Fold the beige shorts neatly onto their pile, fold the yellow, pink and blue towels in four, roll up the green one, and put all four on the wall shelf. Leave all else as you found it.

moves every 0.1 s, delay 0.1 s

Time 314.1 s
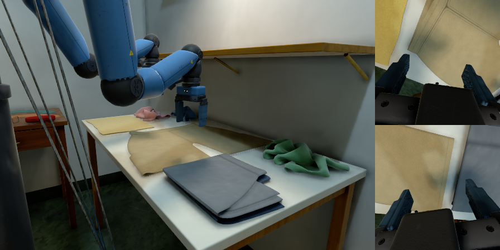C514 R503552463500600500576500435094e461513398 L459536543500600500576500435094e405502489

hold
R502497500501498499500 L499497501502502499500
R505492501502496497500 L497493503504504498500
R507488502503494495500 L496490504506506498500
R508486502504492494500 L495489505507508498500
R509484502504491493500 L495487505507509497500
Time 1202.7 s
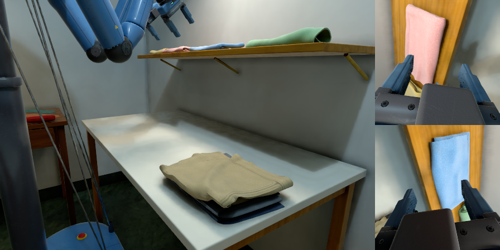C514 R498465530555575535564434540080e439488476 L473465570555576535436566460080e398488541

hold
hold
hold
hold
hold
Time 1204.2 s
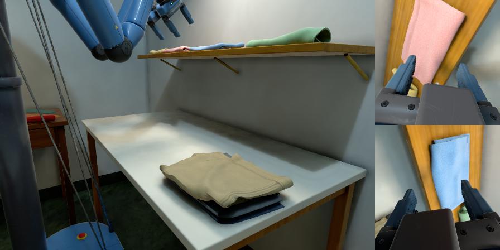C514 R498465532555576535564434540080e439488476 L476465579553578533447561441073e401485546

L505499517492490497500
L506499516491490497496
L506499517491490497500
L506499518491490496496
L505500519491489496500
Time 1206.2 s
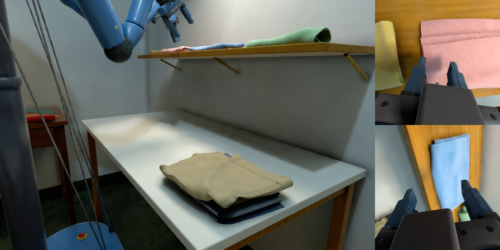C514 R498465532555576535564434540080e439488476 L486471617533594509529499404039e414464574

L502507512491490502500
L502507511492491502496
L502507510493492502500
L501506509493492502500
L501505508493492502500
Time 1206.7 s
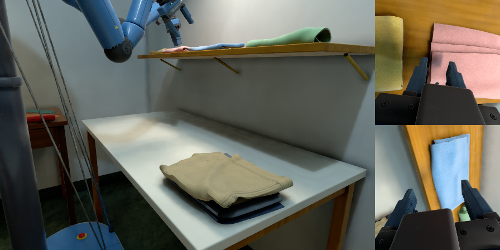C514 R498465532555576535564434540080e439488476 L487475623528596499546486412035e416457580

L501505507494493501500
hold
hold
hold
hold
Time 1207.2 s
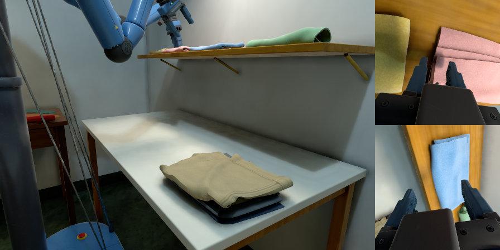C514 R498465532555576535564435540080e439488476 L487477626527596494552481417035e416454583

hold
L500500500
L501500500
hold
hold
hold
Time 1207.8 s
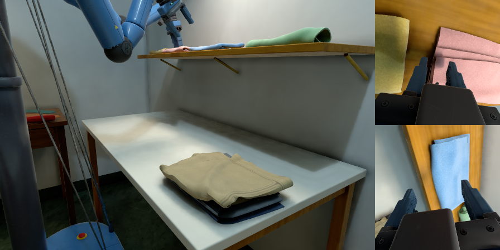C514 R498465532555576535564435540080e439488476 L488477626526596494552481417035e416453583

L500502499499500501500
L500504499498500503497
L501505499498501503500
L501505499499501503500
L501505499499500502500
L500504499499500502500
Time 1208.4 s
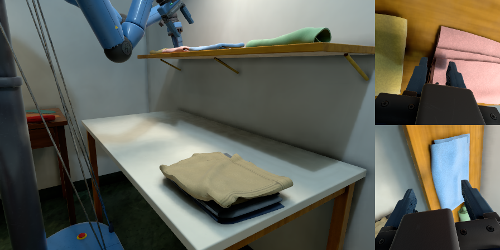C514 R498465532555576535564435540080e439488476 L488479625522597492553481417035e417451583

L499504499498501503500
L500505499499501503500
L500506500500500503500
L500506500500500503500
L500505500500501503500
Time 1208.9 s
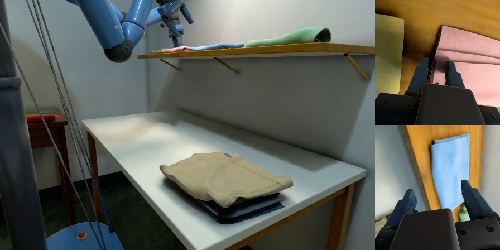C514 R498465532555576535564434540080e439488476 L488482625517598490553482417032e419449583

L500505499500501503500
L500503499
L500501499500500501496
L500500499499500500500
L501500499498500499495
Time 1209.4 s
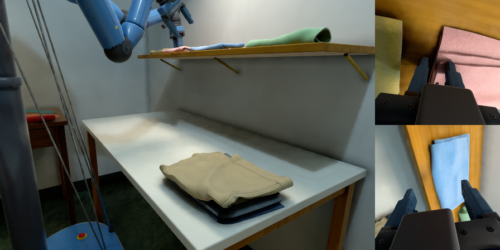C514 R498465532555576535564434540080e439488476 L488484625513599489553484417032e420447583

L501500499498500499496
L501500499498500499495
L501501499498500498496
L501501499498500498495
L501500498499500500500
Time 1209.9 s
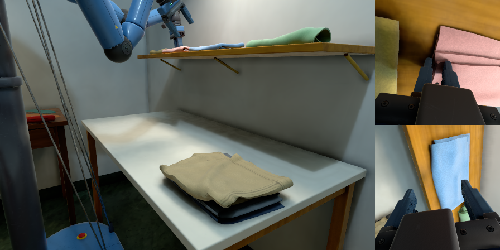C514 R498465531555576535564434540080e439488476 L489484624515598486552480417020e420446584

L501499498501500501496
L501500498503500502500
L501500498504500502497
L501499498504500502500
L501499497504500502497
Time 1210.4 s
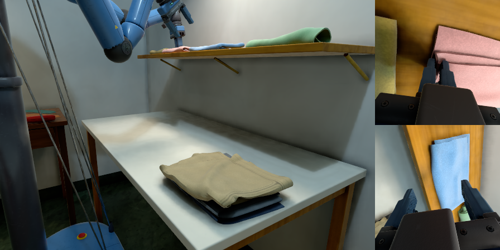C514 R498465532555576535564434540080e439488476 L489483623513598488553483417011e420447583

L501499498503500502500
L501500499502500502497
L501500499503500502500
L501500498503500502500
hold
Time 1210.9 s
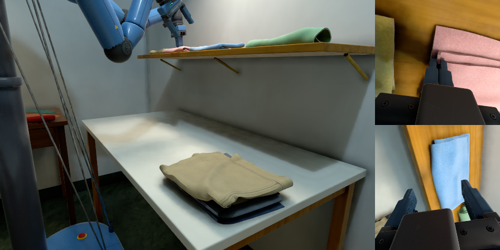C514 R498465532555576535564434540080e439488476 L490483622510599494553490416005e422447581

hold
L500500500500500500505
hold
hold
L500500500
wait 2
L500498501500500499500
L501496501500500498500
L501494501500500497500
